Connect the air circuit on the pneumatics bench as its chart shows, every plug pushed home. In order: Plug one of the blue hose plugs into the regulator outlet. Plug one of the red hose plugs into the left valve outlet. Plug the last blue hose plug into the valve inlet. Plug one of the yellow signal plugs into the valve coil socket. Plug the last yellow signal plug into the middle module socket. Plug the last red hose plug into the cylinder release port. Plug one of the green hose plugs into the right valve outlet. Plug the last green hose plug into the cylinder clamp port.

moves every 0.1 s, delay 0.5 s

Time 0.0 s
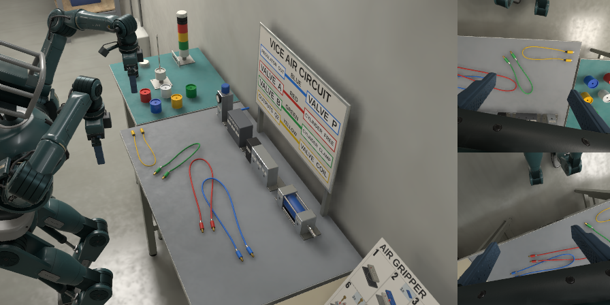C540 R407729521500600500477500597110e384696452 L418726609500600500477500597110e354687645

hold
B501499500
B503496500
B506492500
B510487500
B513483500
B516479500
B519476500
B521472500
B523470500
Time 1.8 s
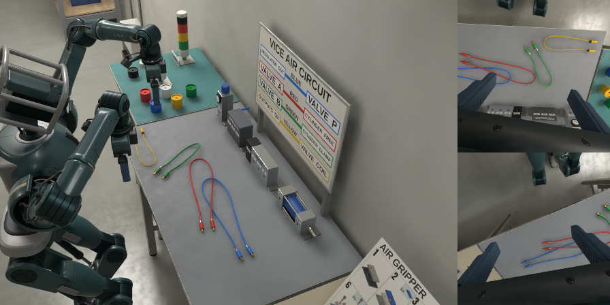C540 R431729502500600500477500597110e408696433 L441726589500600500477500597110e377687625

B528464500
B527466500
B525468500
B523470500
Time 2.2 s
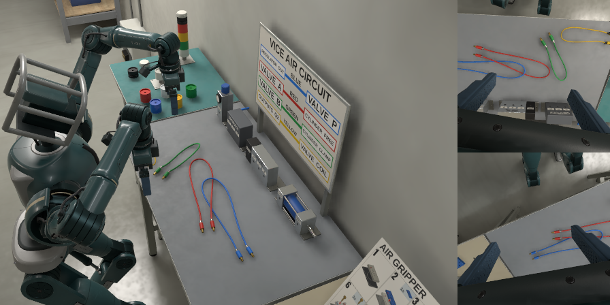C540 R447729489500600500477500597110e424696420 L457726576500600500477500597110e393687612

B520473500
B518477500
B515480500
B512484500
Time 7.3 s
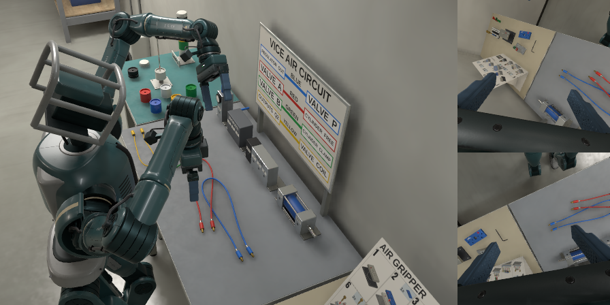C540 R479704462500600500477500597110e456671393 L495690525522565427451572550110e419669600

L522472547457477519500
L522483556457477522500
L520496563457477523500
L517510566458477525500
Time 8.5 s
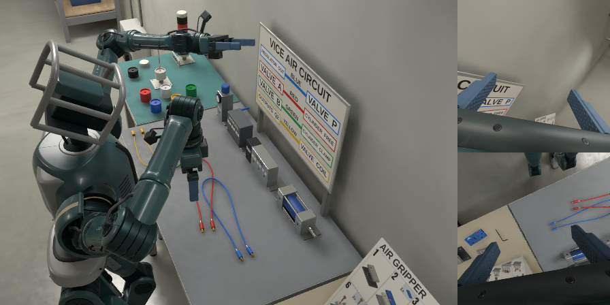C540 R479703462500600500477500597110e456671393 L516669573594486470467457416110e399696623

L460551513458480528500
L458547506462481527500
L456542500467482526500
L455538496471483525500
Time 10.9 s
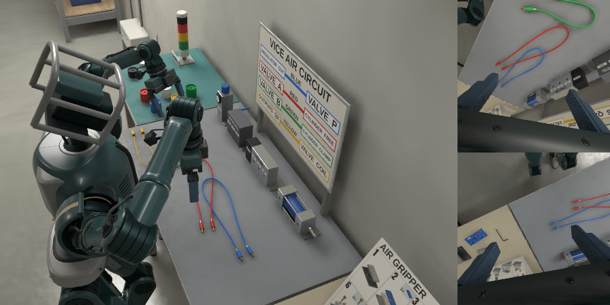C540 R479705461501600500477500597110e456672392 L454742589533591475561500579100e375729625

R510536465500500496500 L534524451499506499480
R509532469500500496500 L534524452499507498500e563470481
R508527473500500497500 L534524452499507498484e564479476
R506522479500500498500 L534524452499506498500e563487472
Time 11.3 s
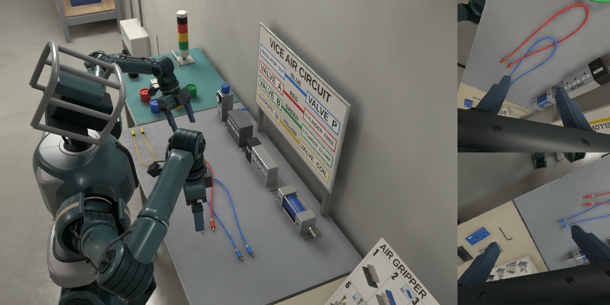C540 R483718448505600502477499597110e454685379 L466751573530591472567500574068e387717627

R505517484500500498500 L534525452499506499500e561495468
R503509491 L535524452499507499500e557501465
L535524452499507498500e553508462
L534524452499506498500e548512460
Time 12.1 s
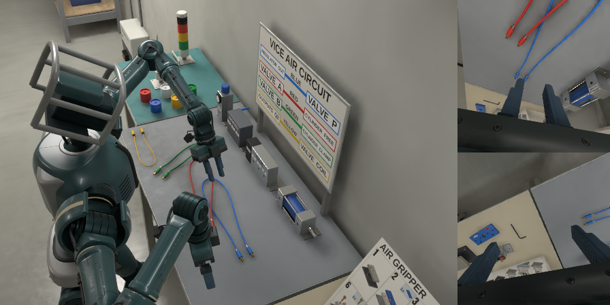C540 R490741426514599503477500597110e445715365 L494772532525590465580501560030e439699609

L523530468499505499500
L518527477499504499500
L512521485499503499500
L507512493
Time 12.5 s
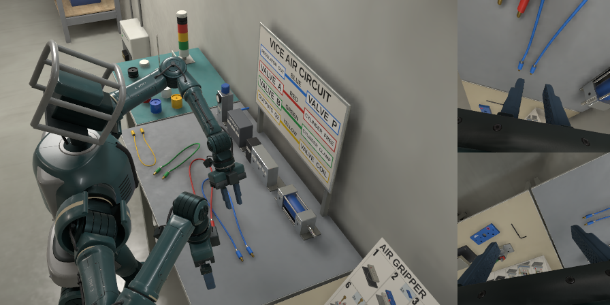C540 R490741426514599503477501597110e445715365 L509784512522589461586501551030e458706591

L503504498500500499500
hold
hold
L500509499
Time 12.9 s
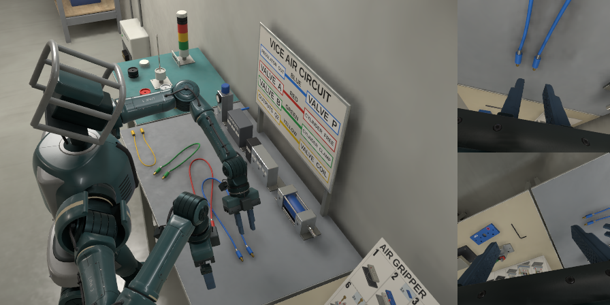C540 R490741426514599503477501597110e445715365 L518796498520589458590501544030e467719577

L501518497499499499500e501508496
L500523496e502510493
L501523497499499499500
L500522498499499499500
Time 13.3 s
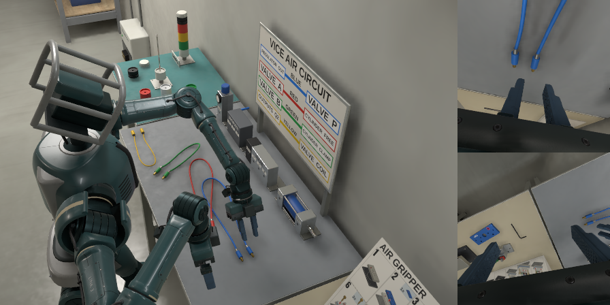C540 R490741426514599503477501597110e445715365 L520800496520588458590500543030e468722575

L500518499
L500514500
L500510500
L500506500
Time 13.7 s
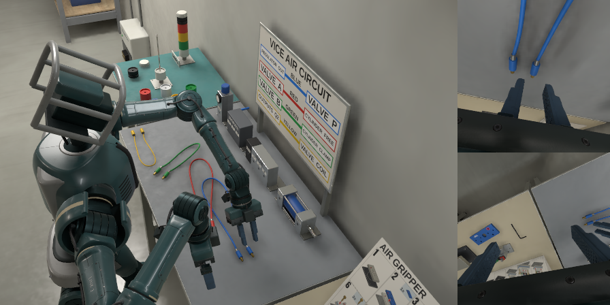C540 R490741426514599503477500597110e445715365 L520806495521588457590500544030e469725573

hold
hold
L500501500500500500470
hold
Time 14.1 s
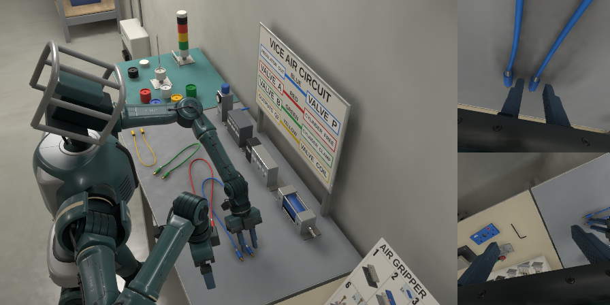C540 R490741426514599503477500597110e445715365 L520814494522587456590500544030e469731571

hold
hold
hold
hold
L501499501
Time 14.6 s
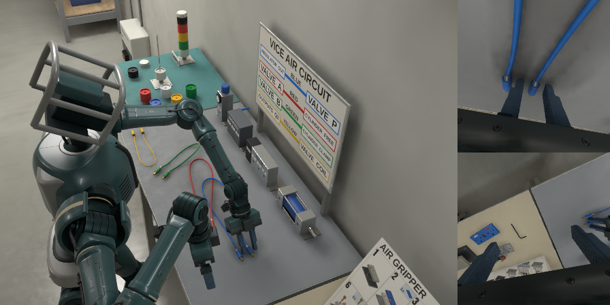C540 R490741426514599503477501597110e445715365 L520815494522587456590500544030e469732571

L501492501
R500500500 L500483500
L500474499e500482504
L499469499e500477504
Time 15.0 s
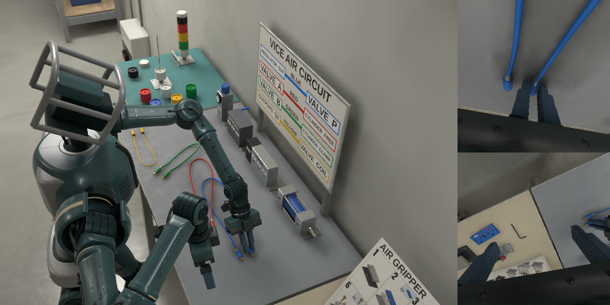C540 R490741426514599503477500597110e445715365 L520815494522587456590500544012e469732571

L500468499
L499473500
L499485500
L500495500
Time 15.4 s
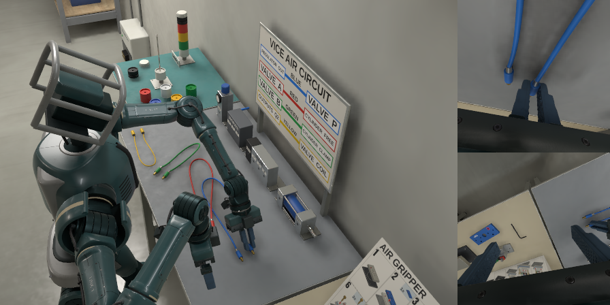C540 R490741426514599503477500597110e445715365 L520810494522587456589499545012e469729572

hold
hold
L497496513500496500500
L494490527500492500500
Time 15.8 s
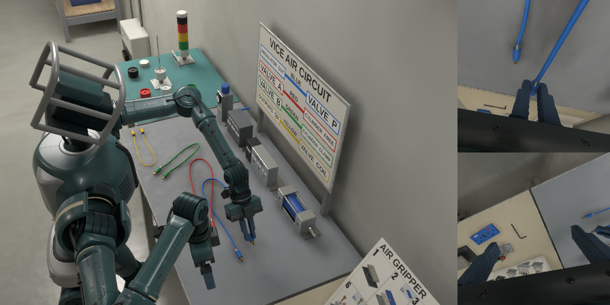C540 R490741426514599503477500597110e445715365 L520798494522587456589499545012e468721574

L491485540499488500500e485477531
L489484546500486501500e480473534
L488482550500485501500e475475537
L488482553500484501500e471479538
L487481554500484500500e468481536
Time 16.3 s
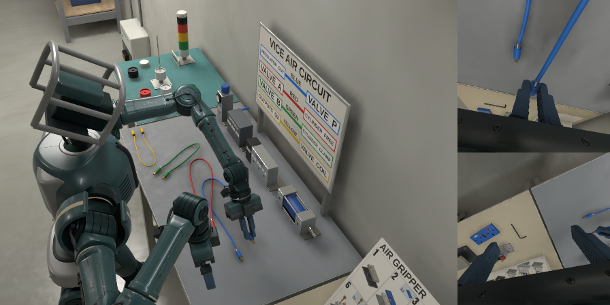C540 R490741426514599503477500597110e445715365 L520797496523587457589499547012e468719576

L487481554500484500500e465484535
L487482554500484501500
L487484554500484501500e459503536
L486487556500485501500e456507534
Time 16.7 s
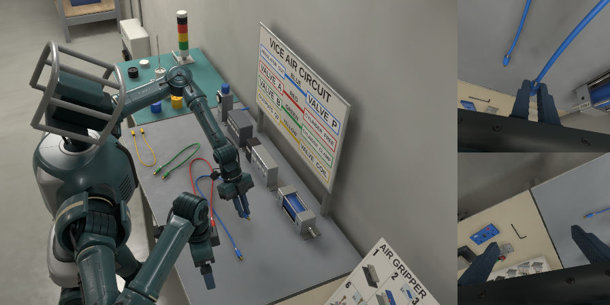C540 R490741426514599503477500597110e445715365 L515790515531587462578500563012e459709591

L485490557501485500500e455508530
L485492556501486500500e454514527
L485496556500487500500
L484501557500487501500
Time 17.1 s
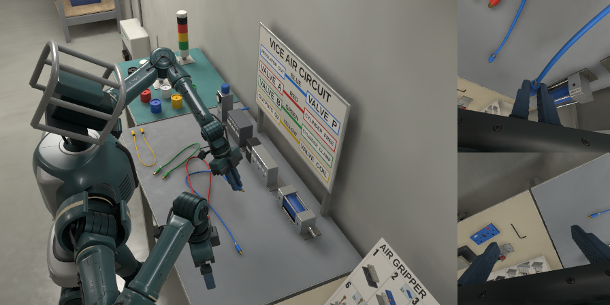C540 R490741426514599503477500597110e445715365 L509782538540587470560500580012e444702606

L484503557500488501500
L484505556500489500500
L484506556500489500500
L483507556501489500500
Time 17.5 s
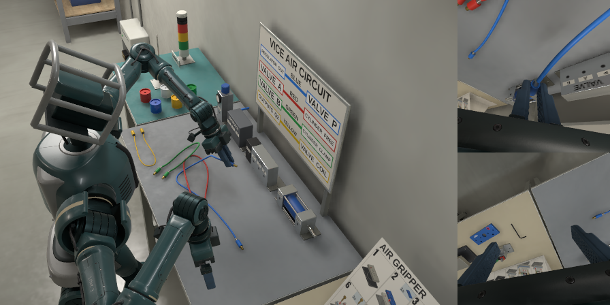C540 R490741426514599503477500597110e445715365 L503777562546587480541500591012e424707620

L483507556501489500500
L484507556500489500500
L484507556500489500500
L484507556500489500500
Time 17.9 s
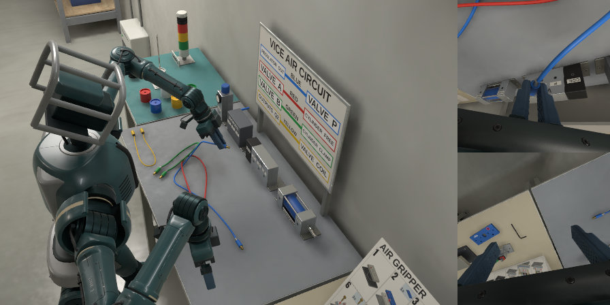C540 R490741426514599503477500597110e445715365 L496778586548587487524501597012e404714626

L483507556500489500500
L483507556500489500500
L484507556501489500500
L486509556501489500500
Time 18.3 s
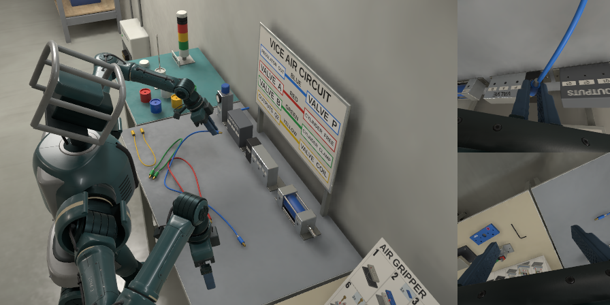C540 R490741426514599503477500597110e445715365 L489781610550587495508500600012e389721627

L488511556500489500500
L490515556500489500500
L494517555501488500500
L498520548501489500500
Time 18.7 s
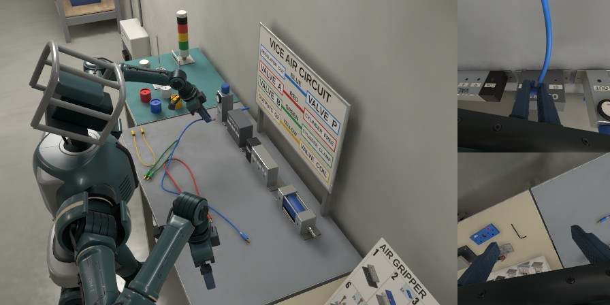C540 R490741426514599503477500597110e445715365 L481784634550586503492501600012e380725626

L502520541501491500500
L503518532501493500500
L504514523501494500500
L502508512
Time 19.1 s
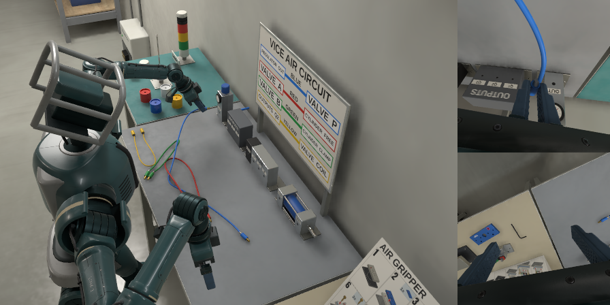C540 R490741426514599503477500597110e445715365 L476789658549587511476501597012e380725626

L501503504
hold
hold
hold
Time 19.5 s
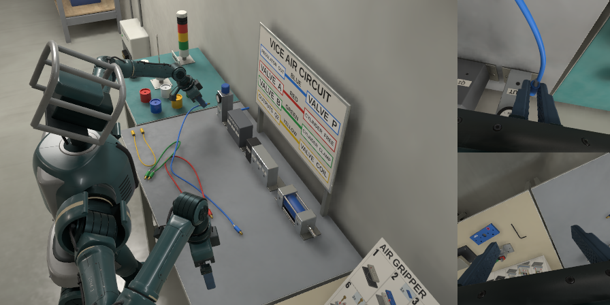C540 R490741426514599503477500597110e445715365 L475797676547587518463501593012e391724627

hold
hold
hold
hold
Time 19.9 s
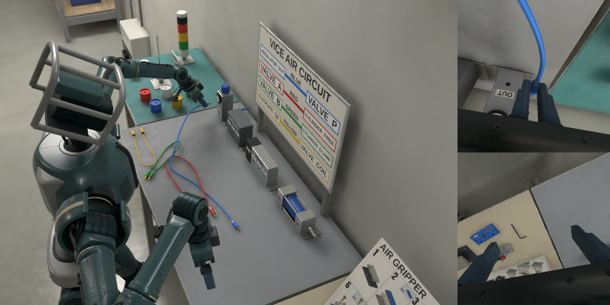C540 R490741426514599503477500597110e445715365 L476799679546586520460500592012e394724627

hold
hold
hold
hold
hold
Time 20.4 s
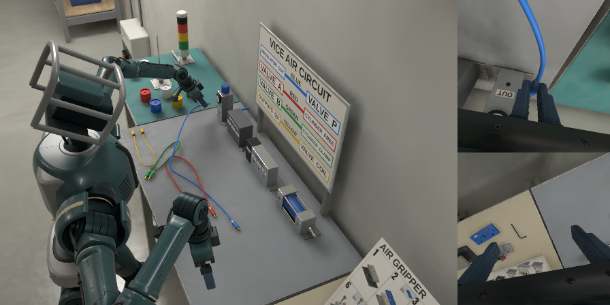C540 R490741426514599503477500597110e445715365 L476799679546586520460500592012e394724627

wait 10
L505505492
L510510484
L513513480
L513512481500500499500
L513509487
L512506494
L508503498
hold
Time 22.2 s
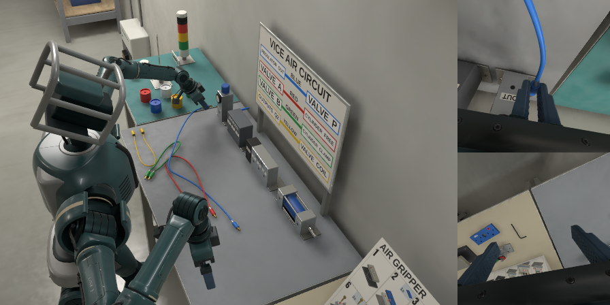C540 R490741426514599503477500597110e445715365 L478801676546586520460500592012e395724627

hold
hold
hold
hold
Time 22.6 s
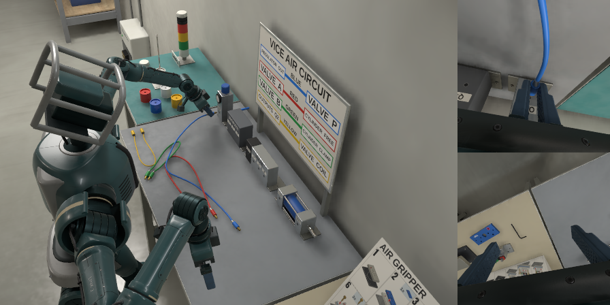C540 R490741426514599503477500597110e445715365 L484806671547586520460500592012e399725627

hold
hold
hold
hold
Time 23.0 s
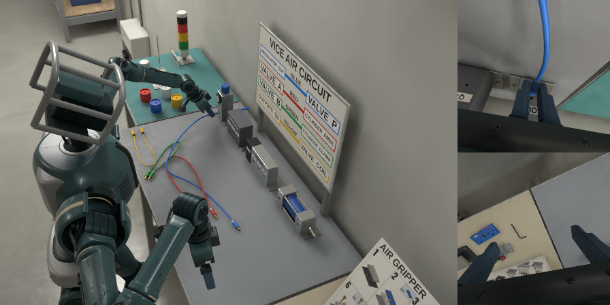C540 R490741426514599503477500597110e445715365 L484806670547586520460500592012e400725627

hold
L501500502
L503499503
L504499503
L505500502
L506500502
L508500503
L510500504
L513500506
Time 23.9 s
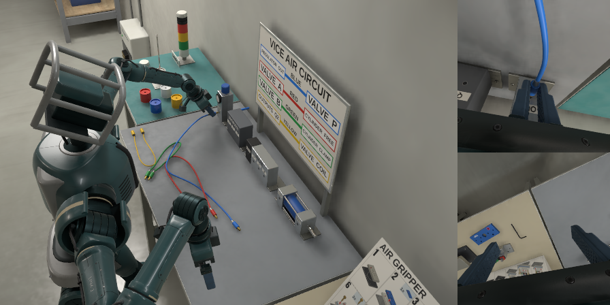C540 R490741426514599503477500597110e445715365 L485806671547586520460500592012e401725627

L514500506501499499500
L516500507
L514500506
hold
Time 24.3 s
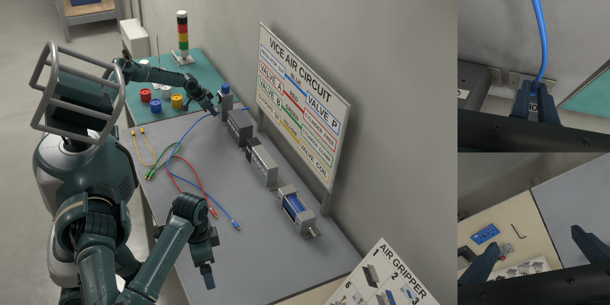C540 R490741426514599503477500597110e445715365 L487806672546586520460500592012e403725627

L508499504
L504499502
L502499501
L500499500
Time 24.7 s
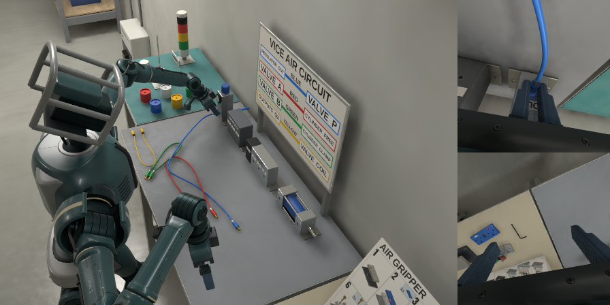C540 R490741425514599503477500597110e445715365 L489806673545587520460500592012e407726626

L499499500
hold
hold
L500499499500500500512
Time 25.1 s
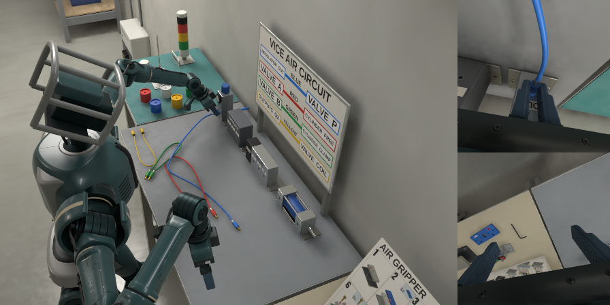C540 R490741426514599503477500597110e445715365 L489806673546587520460500591012e407726627

hold
hold
hold
L496493499500500500506
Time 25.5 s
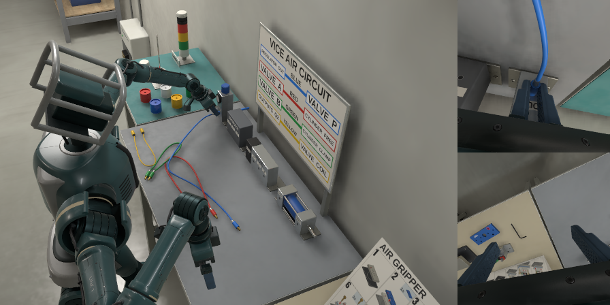C540 R490741426514599503478501597110e445715365 L489806673547586521459500591012e405726627

L489479496e479490503
L484470486500503500500e467490503
L485468471500507500500
L490476455499512501500
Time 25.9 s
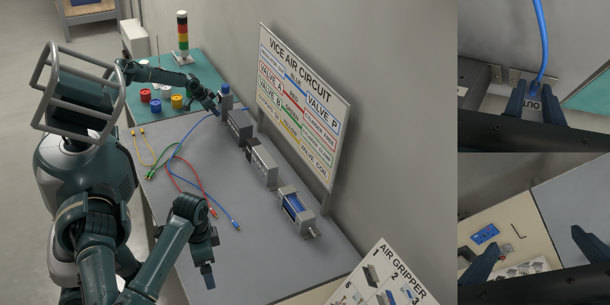C540 R490741426514599503477501597110e445715365 L489806672546586521459500591024e405726627

L498488442499517501500
L503497436500520501500
L504499434500521502500
R500500500 L503499433499521502500
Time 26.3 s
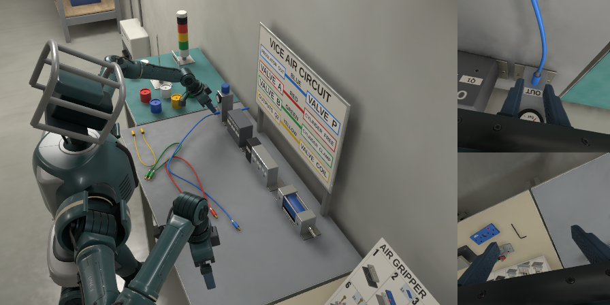C540 R490741426514599503477501597110e445714365 L484796668547586520462500593030e397723627

L503500433499520501500
L504500433500520501500
L504499433500521501500
Re500500501 L503499434500521502500e519494501
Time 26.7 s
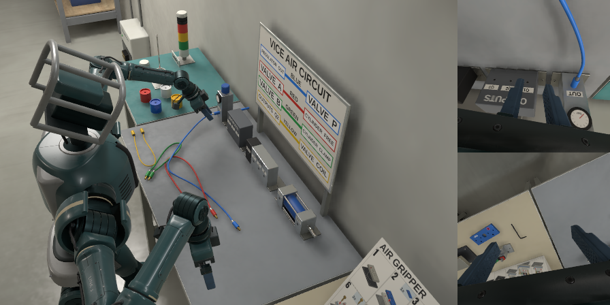C540 R490741426514599503477501597110e445714365 L484791644550586508486499599030e386723627

L503499434500520502500e523492500
L504498434500520501500e529492500
L503499434500520501500e535493498
L503499435500520501500e539491496
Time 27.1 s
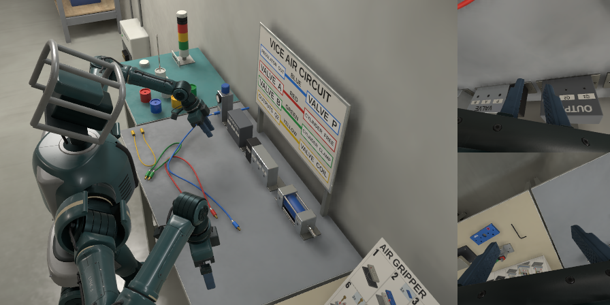C540 R490741426514599503477501597110e445714365 L485790615548587493516499599030e386723627

L503500435500520501500e544490493
L504501436500520501500e548492489
L503505436500521501500e553494483
L503512441501521501500
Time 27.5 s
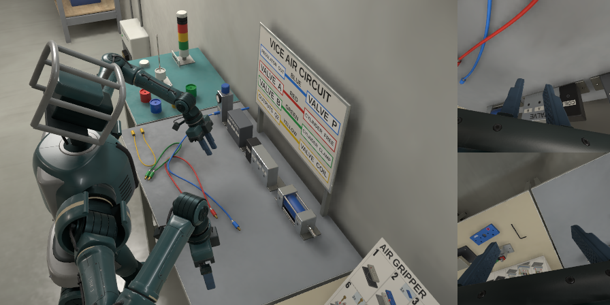C540 R490741426514599503477500597110e445715365 L487790587542588480545499589030e396721627

L502518450501519500500
L501522462500516500500
L501523474500513500500
L501517485500508500500
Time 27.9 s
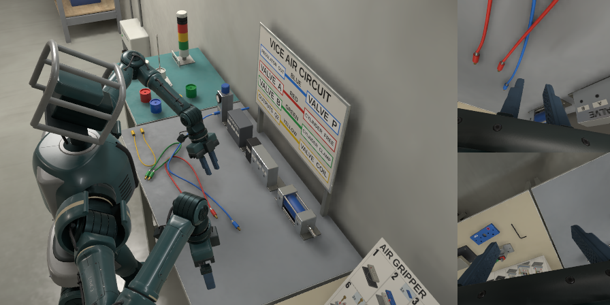C540 R490741426514599503477501597110e445715365 L488790559533589469569500572030e415717625

L501508494
hold
hold
hold
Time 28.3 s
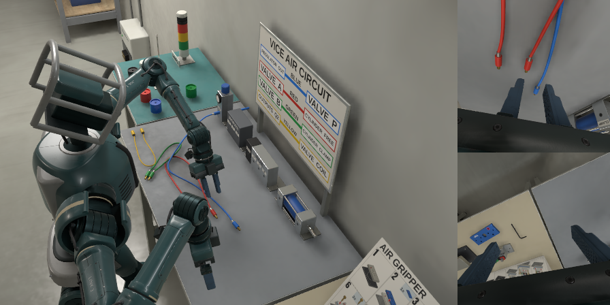C540 R490741426514599503477501597110e445715365 L489798540523590462586500551030e435718616

hold
L499511497500499500500
L498522494500498501500e508508495
L497526495500498501500e509510492
L499523497
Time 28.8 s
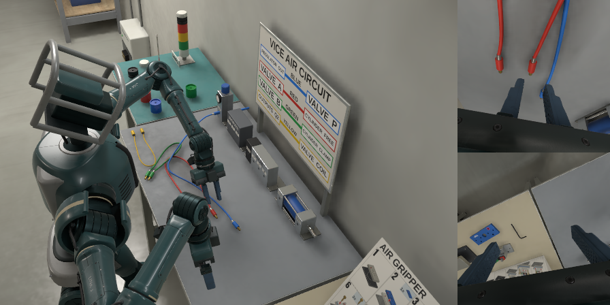C540 R490741426514599503477501597110e445715365 L490802537521590461588500547030e439721614

L499519498500499500500
L500514499
L500508500
hold
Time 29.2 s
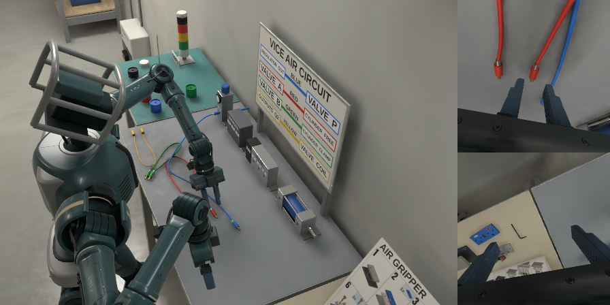C540 R490741426514599503477500597110e445715365 L489807535521590462587500549030e441723612

hold
L500501500500500500470
hold
hold
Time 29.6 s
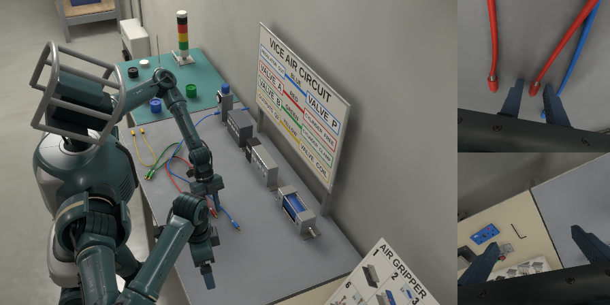C540 R490741426514599503477500597110e445715365 L489815535521590462587500550030e443727611

hold
hold
hold
L501499501
L501492501
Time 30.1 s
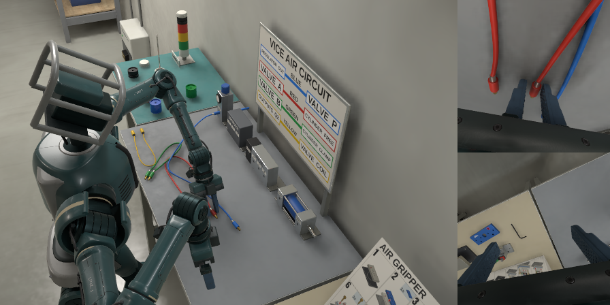C540 R490741426514599503477500597110e445715365 L488815535521590462587501550018e443727611

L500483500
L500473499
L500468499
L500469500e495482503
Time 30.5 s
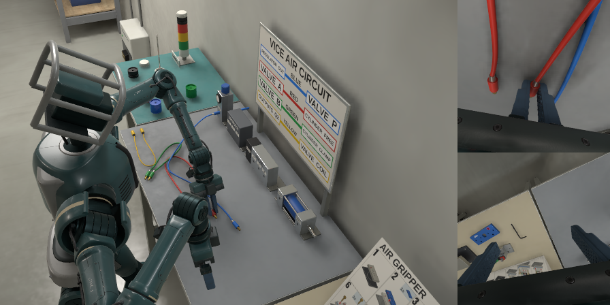C540 R490741426514599503477500597110e445715365 L489815535521590462587501550013e443727611

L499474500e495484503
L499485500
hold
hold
